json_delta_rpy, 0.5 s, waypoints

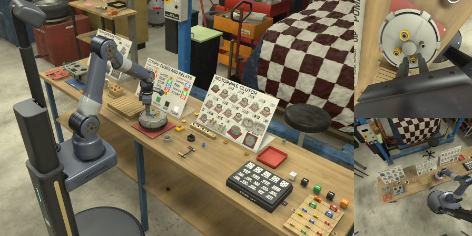R 466 13 101, -2 1 -100, -71 -70 1, 25. Base. Camera -565 -1216 1099, 60 58 -55, 70 -72 0

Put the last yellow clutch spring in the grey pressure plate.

{"arm": {"position": {"x": -5.9, "y": 71.4, "z": 38.8}, "rotation": {"roll": 3.2, "pitch": -2.2, "yaw": 20.2}, "grip": 0.28}, "base": {"forward": -0.1, "left": -0.1, "turn_left": 0.0}}
